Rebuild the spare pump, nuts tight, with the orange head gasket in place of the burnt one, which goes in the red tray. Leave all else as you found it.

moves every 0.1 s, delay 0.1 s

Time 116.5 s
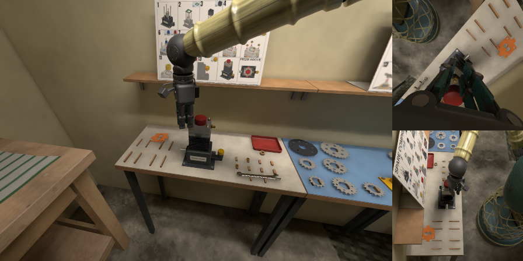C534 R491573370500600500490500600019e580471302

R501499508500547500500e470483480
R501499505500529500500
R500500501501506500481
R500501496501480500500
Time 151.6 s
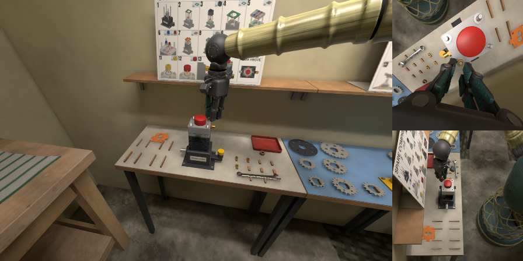C534 R519573382500600500463500593019e611490309

R501499490499550500500e484474479
R499499490500551500500e481473479
R498500491500548500500e479475480
R498500494500529500500
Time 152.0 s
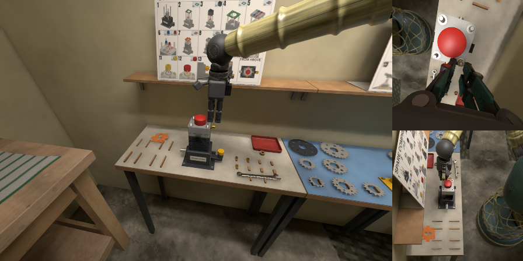C534 R519573378500600500536500593019e604479300

R499499499500507500482
R501499504500480500500e511511509
R501499507500459500500e521523518
R500500509500450500500e522528522
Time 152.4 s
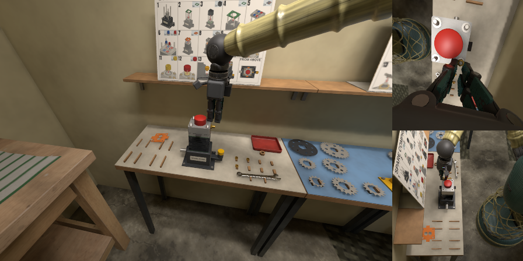C534 R519573379500600500515500599012e606482303

R499500509500448500500e519528522
R497500509501448500500e516526521
R495499508501448500500e512525520
R494499507501449500500e510525519
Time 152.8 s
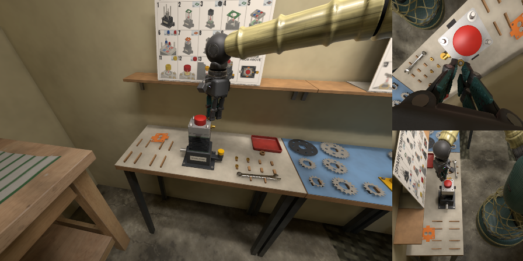C534 R518573383501600500442501581012e613493312

R493499506501449501500e508524518
R492500504500449501500e506522518
R492499503500453501500e504520516
R494499501500470501500e503513510
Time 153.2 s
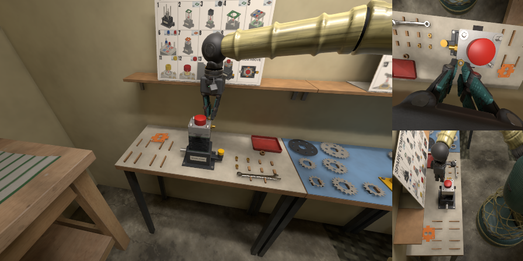C534 R515573385501600499402501519012e615502319

R499499500501493501510e502504502
R503500499501520500507
R507500497500541500500e498485487
R507499495499550501500e498482484
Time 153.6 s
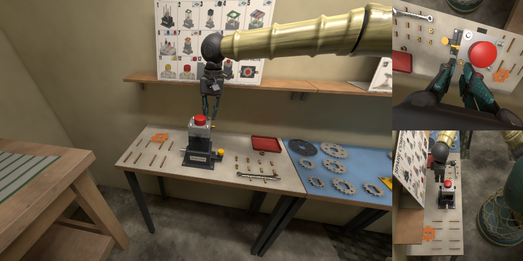C534 R516573385500600500408500540019e615500317

R508500494499551501500e496479482
R506500493500550500500e493477481
R504499492500550500500e490476481
R502499491499551500500e487475480
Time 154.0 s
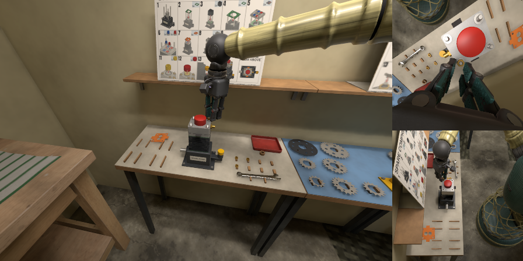C534 R519573382500600500462500592019e612490309

R501499490499551500500e484474479
R499500490500551500500e481474479
R498499491500547500500e479475480
R498499494500529500500e486484487
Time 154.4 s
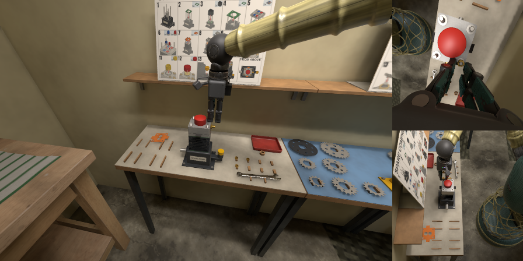C534 R519573378500600500536500593019e604479300

R499500499500507500481
R501500505500480500500
R501500508500459500500e519523518
R500500509500450500500e523529523
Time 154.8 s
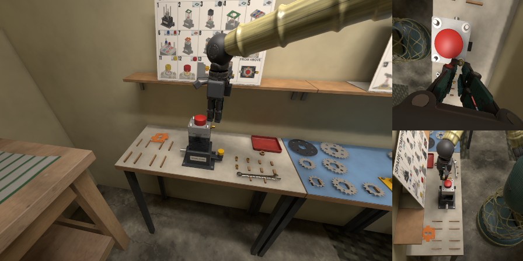C534 R519573379500600500515500599013e607482303

R499500509500448500500e519528523
R497500509501449500500e515526521
R495500508501449500500e512526520
R494500507501448500500e510525519
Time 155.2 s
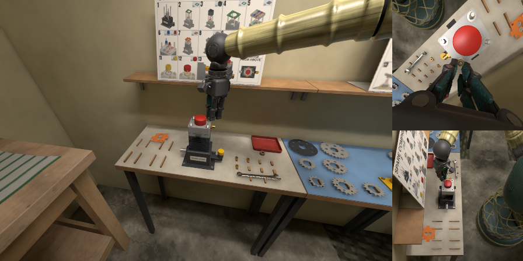C534 R518573383501600500442501582012e613493312

R493500506501448501500e508524518
R492500504501449501500e506522518
R492500503501452500500e504520516
R494500501500470500500
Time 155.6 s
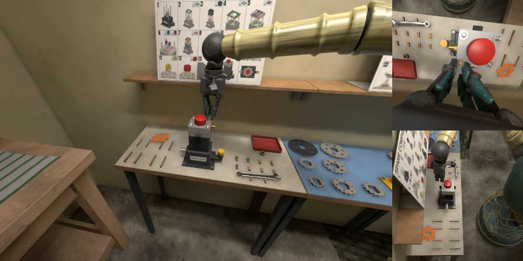C534 R515573385501600500402501520012e615503320

R498500500500493501510
R503500499500520501507e501493493
R507500497500541500500e499485487
R508499495500549500500e497480483
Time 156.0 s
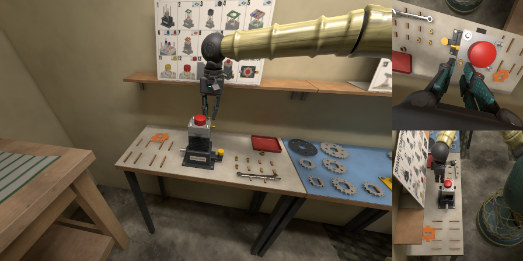C534 R516573385500600500409500541019e615500318

R507499494500550500500e495478482
R506500493500551500500e493477481
R505500492499551500500e491476481
R503499491499551500500e488475480
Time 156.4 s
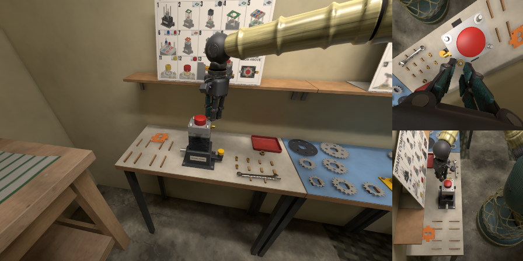C534 R519573382500600500462500593019e612491309

R500499491500551500500e485474479
R498499490500550500500e481474479
R498499491500547500500e480475480
R499500494500529500500e487485487
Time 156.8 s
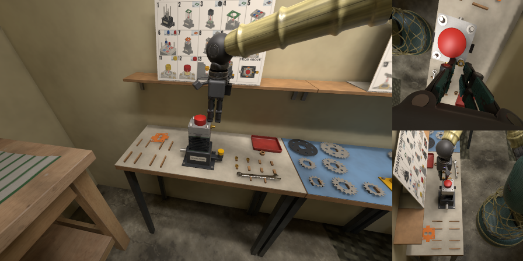C534 R519573378500600500536500593019e604479301

R500500499500507500481
R501500505500480500500
R501500508500459500500e519522518
R500500509500450500500e522528522
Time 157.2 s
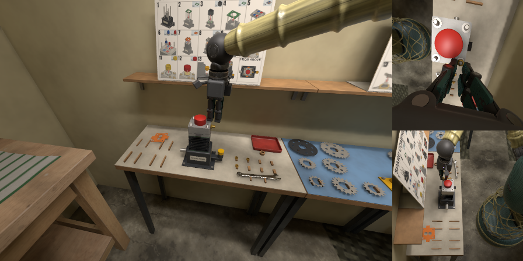C534 R519572379500600500515500599013e607483303

R499500509500449500500e518528522
R497500508501449500500e515526521
R496500508501449500500e512525520
R494500507501449500500e509524519
